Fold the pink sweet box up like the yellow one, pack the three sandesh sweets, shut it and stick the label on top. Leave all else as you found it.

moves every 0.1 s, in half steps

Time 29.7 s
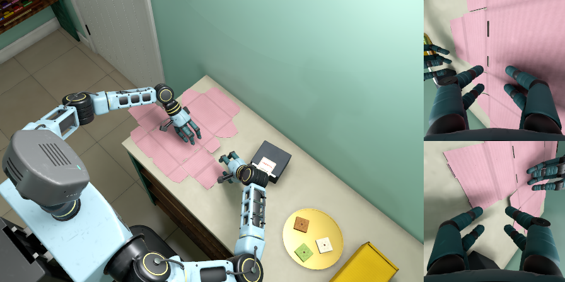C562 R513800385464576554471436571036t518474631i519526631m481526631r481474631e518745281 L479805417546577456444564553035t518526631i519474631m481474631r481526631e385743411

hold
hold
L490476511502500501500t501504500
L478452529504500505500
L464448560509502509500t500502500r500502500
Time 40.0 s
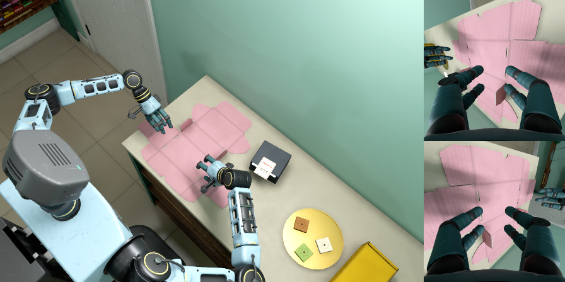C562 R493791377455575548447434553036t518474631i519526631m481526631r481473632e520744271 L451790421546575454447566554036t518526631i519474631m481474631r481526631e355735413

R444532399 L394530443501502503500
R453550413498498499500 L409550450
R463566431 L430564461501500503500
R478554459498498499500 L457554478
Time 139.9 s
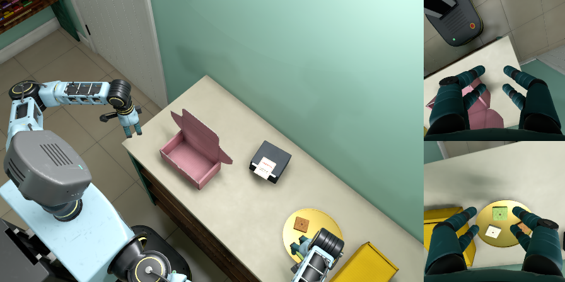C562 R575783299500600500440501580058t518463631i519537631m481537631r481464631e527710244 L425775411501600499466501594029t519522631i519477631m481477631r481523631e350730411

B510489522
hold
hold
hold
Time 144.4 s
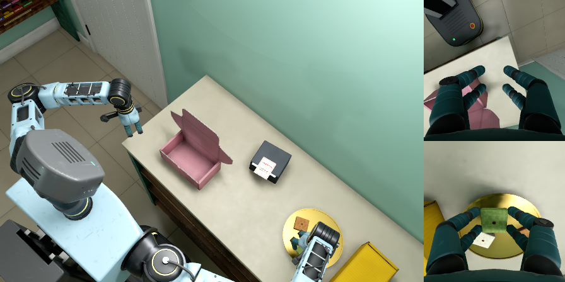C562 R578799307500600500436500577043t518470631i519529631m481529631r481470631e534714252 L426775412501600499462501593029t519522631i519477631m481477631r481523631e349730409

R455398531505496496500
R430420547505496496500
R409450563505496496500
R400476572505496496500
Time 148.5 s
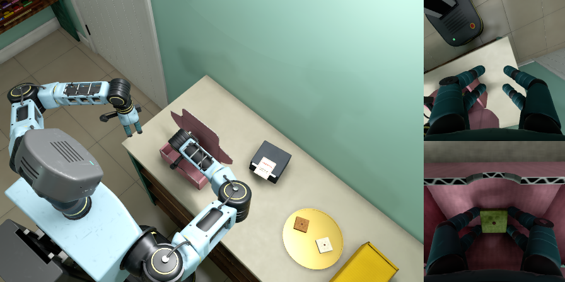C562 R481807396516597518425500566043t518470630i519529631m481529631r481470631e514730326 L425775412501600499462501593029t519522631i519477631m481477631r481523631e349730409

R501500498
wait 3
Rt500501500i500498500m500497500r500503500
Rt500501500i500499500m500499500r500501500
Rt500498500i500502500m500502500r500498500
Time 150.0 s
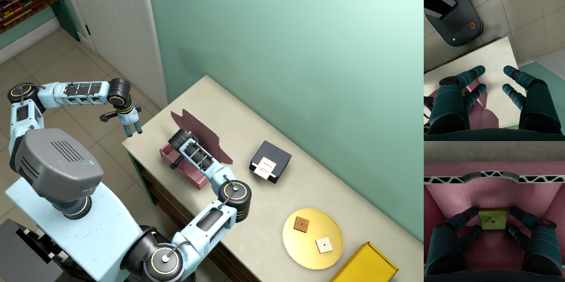C562 R481807396516597518425500566051t518466630i519533630m481533631r481466631e514730326 L425775412501600499462501593029t519522631i519477631m481477631r481523631e349730409

R497470494t500499500
R494446490m500501500
R488428485
R485422481t500500501i500501501r500499500
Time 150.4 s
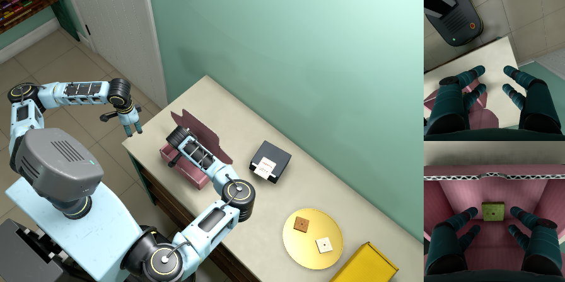C562 R480799395516597518425500566053t518465630i519534630m481534631r481466631e516727325 L425775412501600499462501593029t519522631i519477631m481477631r481523631e349730409

R484420478m500501500
R494426468498498499500
R523442442497494501500e545466460
R555462416495492502500
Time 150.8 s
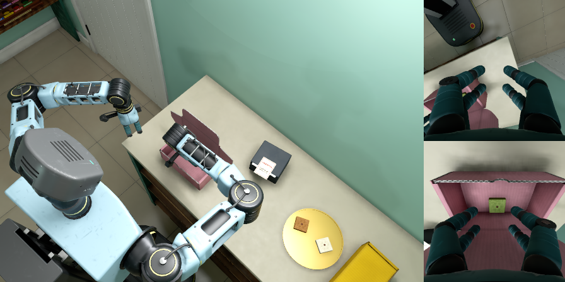C562 R479788390516597518424500565054t518465631i519535631m481534631r481465631e521721323 L425776412501600499462501593029t519522631i519477631m481477631r481523631e349730409

R577474400494490503500
R585482397491490504500
R589490402491488504500
R594496407492488503500
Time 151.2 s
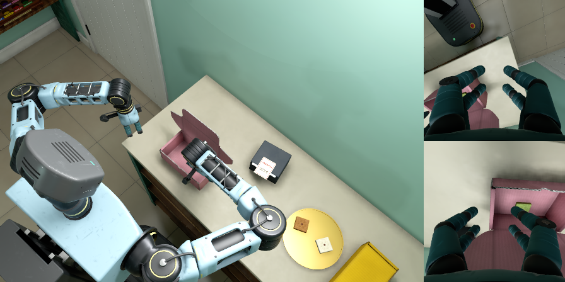C562 R495784371512598516420500560054t518465631i519535631m481534631r481465631e533718305 L425775412501600499462501593029t519522631i519477631m481477631r481523631e349730409

R597500408492488503500e538478382
R601502410492488503500
R603502414491488504500
R607504420491488504500
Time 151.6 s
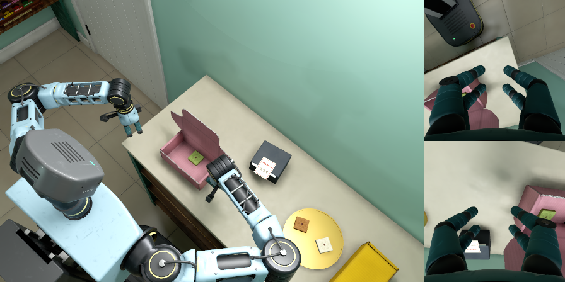C562 R510784358509599513416501554054t518465631i519535631m481534631r481465631e539714284 L425775412501600499462501593029t519522631i519477631m481477631r481523631e349730409

R610506431492488503500
R616508441494488503500
R619510449494490503500
R622510455492490503500
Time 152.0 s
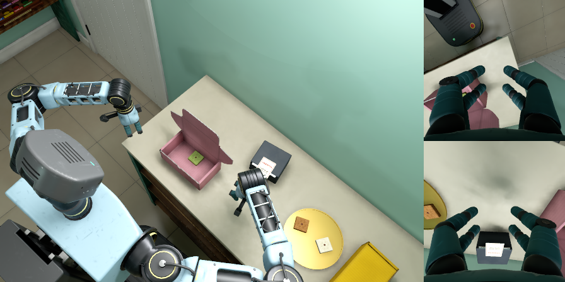C562 R532785346505599509412500547054t518465631i519535631m481534631r481465631e538713268 L426775412501600499462501593029t519522631i519477631m481477631r481523631e349730409

R621510457493488501500
R621510457493488501500e497492480
R621510457495488502500
R622510455495488502500
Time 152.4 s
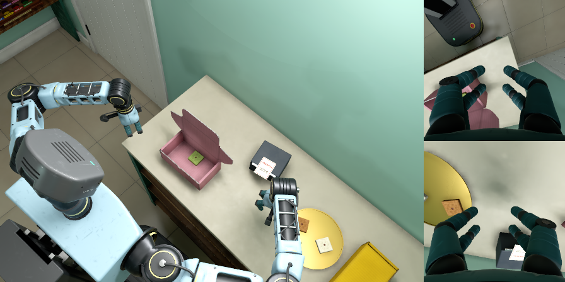C562 R554787339502600505409500541054t518465631i519535631m481534631r481465631e537712264 L426775412501600499462501593029t519522631i519477631m481477631r481523631e349730409

R621514457495488502500
R619522458493488501500
R614536462493488501500
R598540467493490501500
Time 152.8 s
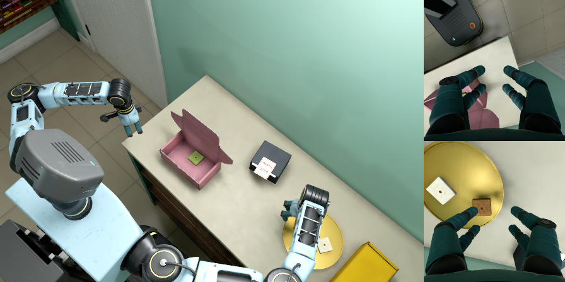C562 R575792332500600501406499534054t518465631i519535631m481534631r481465631e538714266 L426775412501600499462501593029t519522631i519477631m481477631r481523631e349729409

R560530479
R525512491
hold
hold
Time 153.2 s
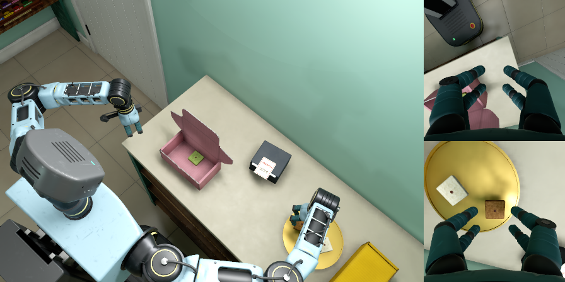C562 R580795330500600500405500532054t518465631i519535631m481534631r481465631e538716270 L426775412501600499462501593029t519522631i519477631m481477631r481523631e349729409

hold
R498540504
R499574506e499524533
R498582504
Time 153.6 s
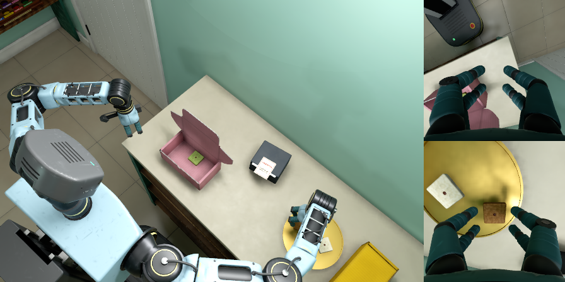C562 R580803331500600500405500532054t518465631i519535631m481534631r481465631e538718272 L426775412501600499462501593029t519522631i519477631m481477631r481523631e349730409

R499556502
R498528499
hold
hold
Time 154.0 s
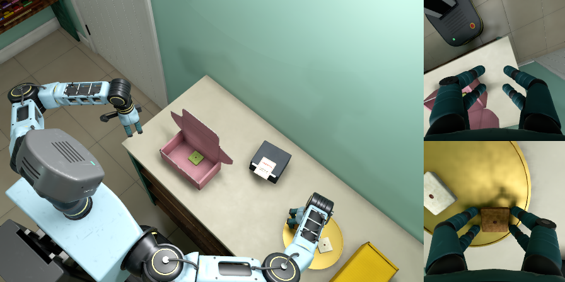C562 R580808331500600500405500532054t518465631i519535631m481534631r481465631e538720275 L426775412501600499462501593029t519522631i519477631m481477631r481523631e349730409

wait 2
Rt500505500i500495500m500495500r500505500
hold
Rt500505500i500495500m500495500r500505500
Rt500505500i500495500m500495500r500505500
Rt500502499i500496499m500496499r500504499
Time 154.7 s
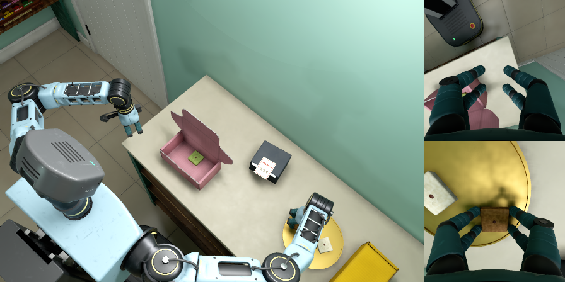C562 R580808331500600500405500532045t518470631i519531632m481530631r481469631e538720275 L426775412501600499462501593029t519522631i519477631m481477631r481523631e349730409

Rt500503499i500494499m500495499r500505499
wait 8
R498484499
R496460498
R491428500
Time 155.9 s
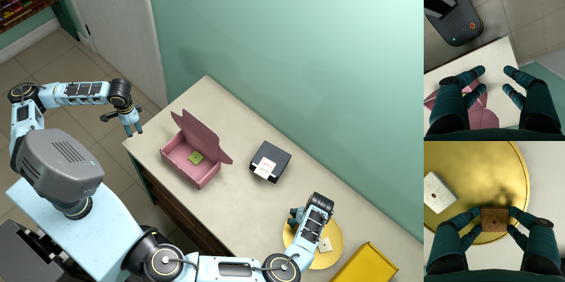C562 R580806331500600500405500532044t518470631i519530631m481530631r481470631e538719274 L426775412501600499462501593029t519522631i519477631m481477631r481523631e349730409

R483396502500504500500
R460390511500508500500
R427406523500512500500
R398438532499512502500e499474479
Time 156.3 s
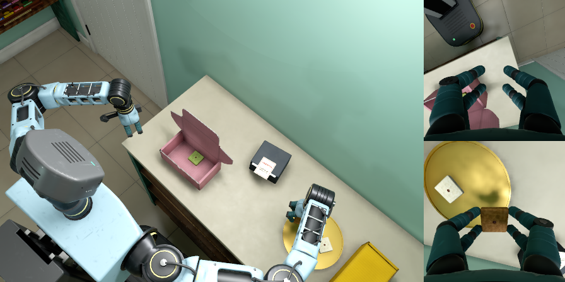C562 R577791332501600500406501535044t518470631i519530631m481530631r481470631e538713267 L426775411501600499462501593029t519522631i519477631m481477631r481523631e349730409

R379468538499514502500
R371486541499514502500
R365494543499512502500
R363496542501512503500
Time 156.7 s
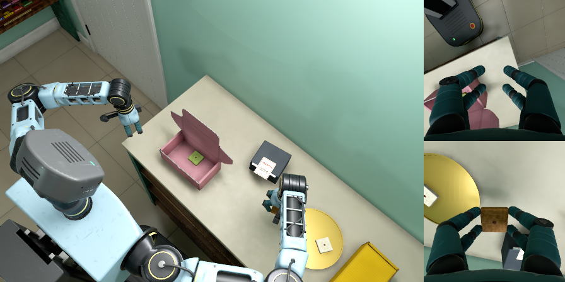C562 R554785340501600500410501543044t518470631i519530631m481530631r481470631e538712266 L426775412501600499462501593029t519522631i519477631m481477631r481523631e349730409

R363496542501512503500
R365498543501512503500
R365498543501512503500e505502556
R367498548501512503500
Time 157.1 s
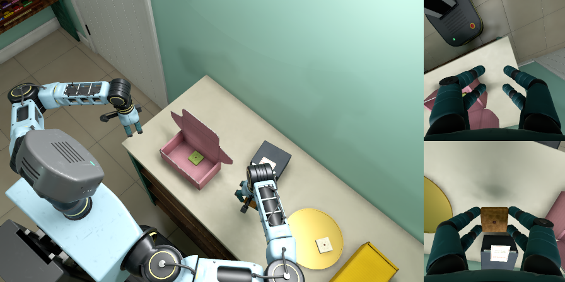C562 R531784347501600500413501549044t518470631i519530631m481530631r481470631e539713273 L426775412501600499462501593029t519522631i519477631m481477631r481523631e349730409

R370496554499514502500
R377498564499514502500
R383498574499514502500
R386500581502514501500
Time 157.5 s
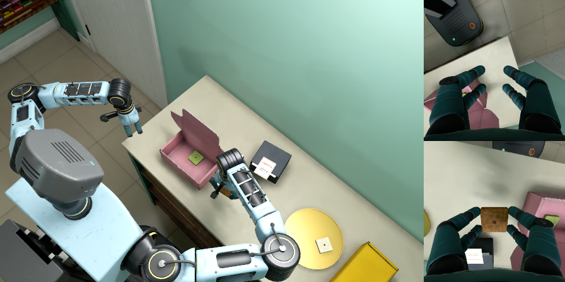C562 R509784358501600499417501556044t518470631i519530631m481530631r481470631e538714289 L426775412501600499462501593029t519522631i519477631m481477631r481523631e349730409

R389498584502514501500e465512619
R389500584502512501500e454510620
R391502585502510501500e444510617
R391504588502508501500e436510611
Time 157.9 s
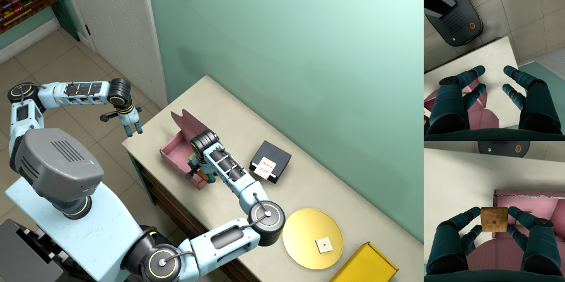C562 R490784373501600499422501563044t518470631i519530631m481530631r481470631e531716310 L425775412501600499462501593029t519522631i519477631m481477631r481523631e349729409

R393504589502506501500
R399514585502506501500
R407532580
R428538560504504502500
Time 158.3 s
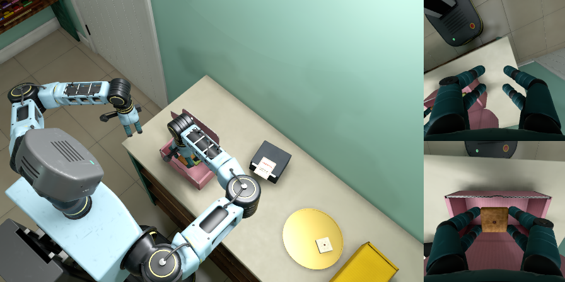C562 R473787388501600499425501566044t518470631i519530631m481530631r481470631e517719327 L425775412501600499462501593029t519522631i519477631m481477631r481523631e349730409

R457526534
hold
R500502500
hold
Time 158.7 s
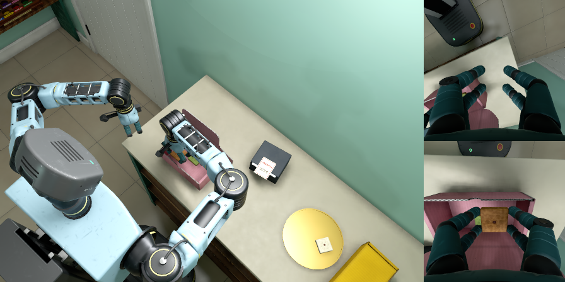C562 R467790393500600500425500566044t518470631i519530631m481530631r481470631e511721331 L425775412501600499462501593029t519522631i519477631m481477631r481523631e349730409

hold
hold
hold
R504500497
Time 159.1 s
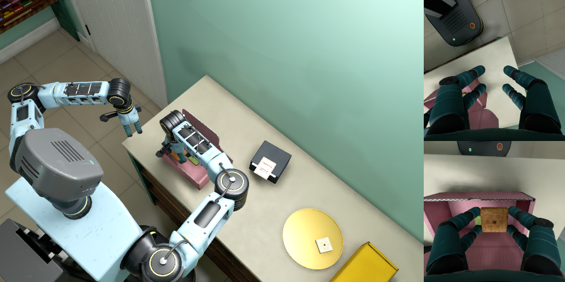C562 R467790393500600500425500566044t518470631i519530631m481530631r481470631e512721331 L425775412501600499462501593029t519522631i519477631m481477631r481523631e349730409

R505500496
hold
hold
hold
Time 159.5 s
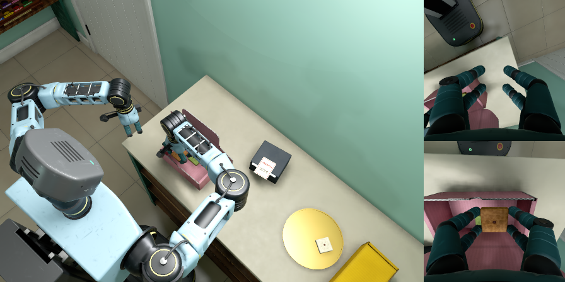C562 R468790392500600500425500566044t518470631i519530631m481530631r481470631e512722331 L425775412501600499462501593029t519522631i519477631m481477631r481523631e349730409

R499526497
R501556498
R501580498e482532504
R499580497
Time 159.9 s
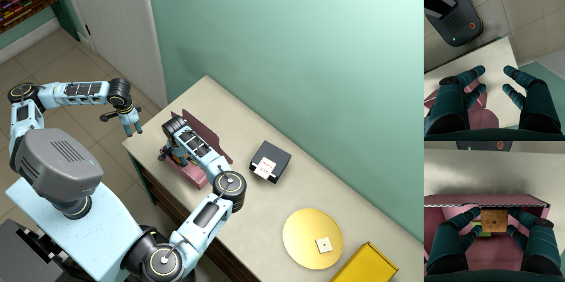C562 R468800393500600500425500566044t518470631i519530631m481530631r481470631e510725331 L425775412501600499462501593029t519522631i519477631m481477631r481523631e349730409

R499560497
R500538496
R501520498
R503514499
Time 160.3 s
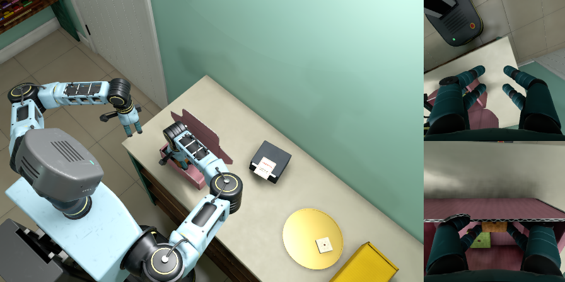C562 R468807393500600500425500566044t518470631i519530631m481530631r481470631e508729331 L425775412501600499462501593029t519522631i519477631m481477631r481523631e349730409

hold
R503504499
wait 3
Rt500501500i500498500m500498500r500502500
Rt500501500i500501500m500501500r500501500
Rt500498500i500502500m500502500r500498500
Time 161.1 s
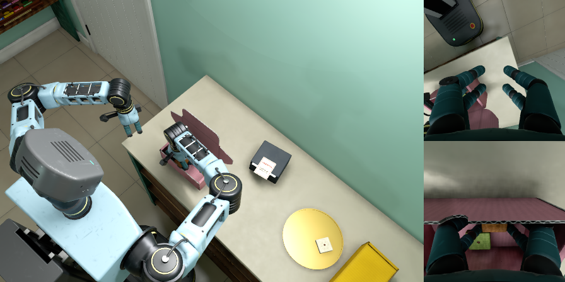C562 R468808393500600500425500566045t518470631i519531631m481531631r481470631e508729331 L425775412501600499462501593029t519522631i519477631m481477631r481523631e349730409

Rt500496500i500504500m500504500r500496500
Rt500496500r500496500
hold
R499498497
Rt500499500
hold
